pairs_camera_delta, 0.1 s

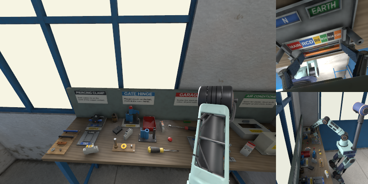R 473 389 612, -3 100 7, 100 3 -4, 130. Base. Camera 1505, 0 -89 -47

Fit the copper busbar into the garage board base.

position x=+0 y=-11 z=-1
